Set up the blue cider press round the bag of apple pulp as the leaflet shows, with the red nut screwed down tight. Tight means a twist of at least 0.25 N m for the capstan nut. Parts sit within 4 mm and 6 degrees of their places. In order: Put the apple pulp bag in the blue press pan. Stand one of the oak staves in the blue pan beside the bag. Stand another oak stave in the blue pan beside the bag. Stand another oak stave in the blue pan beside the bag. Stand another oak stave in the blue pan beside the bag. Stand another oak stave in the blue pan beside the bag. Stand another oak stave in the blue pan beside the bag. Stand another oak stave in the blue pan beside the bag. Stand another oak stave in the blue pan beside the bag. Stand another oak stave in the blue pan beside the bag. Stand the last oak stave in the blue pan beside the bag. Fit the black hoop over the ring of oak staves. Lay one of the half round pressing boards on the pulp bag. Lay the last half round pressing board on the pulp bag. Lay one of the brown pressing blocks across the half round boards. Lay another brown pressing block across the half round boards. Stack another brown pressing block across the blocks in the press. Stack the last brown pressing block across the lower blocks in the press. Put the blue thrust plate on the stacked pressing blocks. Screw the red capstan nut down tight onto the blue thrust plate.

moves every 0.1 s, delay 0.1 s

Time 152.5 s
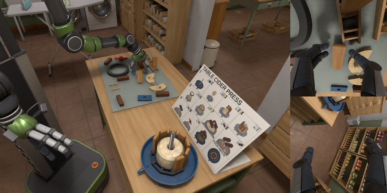C542 R441619325571564471559423476126t500425646i512574647m488574647e337599368 L498682518501600500600499504051t500534646i512467647m488466647e417600465

hold
Lt500496500i500504500m500505500
Lt500495500i500505500m500506500
Lt500495500i500505500
Lt500495500i500505500m500506500
Lt500495500i500506500m500506500
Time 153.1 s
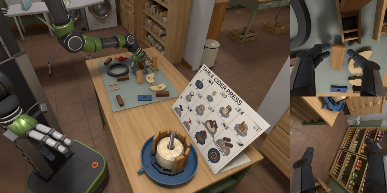C542 R441619325571564471559423476126t500425646i512574647m488574647e337599368 L498682518501600501600499504041t500530646i512471647m488472647e417600465

Lt500495500i500506500m500506500
Lt500495500i500506500m500506500
Lt500495500i500506500m500506500
Lt500499500i500506500m500502500
Lt500493498i500505498m500506498
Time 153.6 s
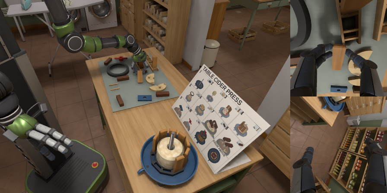C542 R441619325571564471559423476126t500425646i512574647m488574647e337599368 L498682518501600501600499504029t500524646i512478647m488478648e417600465

Lt500480492i500515495m500516494
Lt500468484i500523490m500525489
Lt500466482i500526489m500527488
Li500527488m500528487
Lt500469484
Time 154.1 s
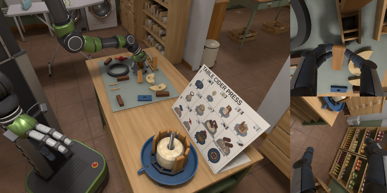C542 R441619325571564471559423476126t500425646i512574647m488574647e337599368 L498682518501600501600499504025t500521644i512479647m488479647e417600465

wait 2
L499488500
L499475500
L499458503503504503500
L498447508506510506500
L499445516512520513500
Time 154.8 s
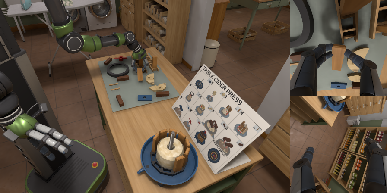C542 R441619325571564471559423476126t500425646i512574647m488574647e337599368 L498674518499600502600500502025t500521644i512479647m488479647e416600463

L499449524518530518500
L500458529523537520500
L501467531525541520500
L501474529525543518500
L502478528525543517500
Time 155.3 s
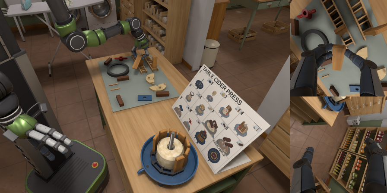C542 R441619326571564471559423476126t500425646i512574647m488574647e337599368 L498656529485593534588528463025t500521644i512479647m488479647e421599467

L503481525524544515500
L504483523523544514500
L505484520521544513500
L507484518519543513500
L509485515518542514500
